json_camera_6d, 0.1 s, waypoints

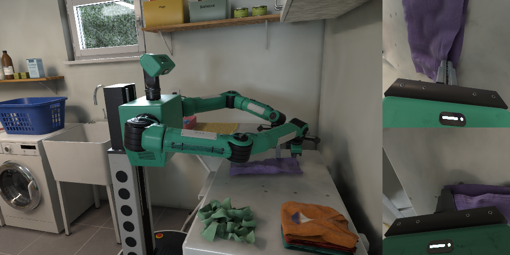R 527 157 1344, 16 75 64, -19 66 -73, 0. L 442 146 1331, -8 95 -32, 23 33 92, 2. Base. Camera 551, -6 -96 -26
{"right": {"position": [0.527, 0.157, 1.344], "rotation": [0.970, 0.004, -0.245, -0.187, 0.656, -0.731], "gripper": 0.000}, "left": {"position": [0.442, 0.146, 1.331], "rotation": [-0.970, -0.002, 0.241, 0.227, 0.326, 0.918], "gripper": 0.002}, "base": [0.000, 0.000, 0.000]}

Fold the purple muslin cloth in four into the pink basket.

{"right": {"position": [0.527, 0.160, 1.344], "rotation": [0.972, -0.002, -0.235, -0.177, 0.650, -0.739], "gripper": 0.000}, "left": {"position": [0.446, 0.143, 1.340], "rotation": [-0.971, -0.006, 0.237, 0.222, 0.329, 0.918], "gripper": 0.004}, "base": [0.000, 0.000, -0.001]}
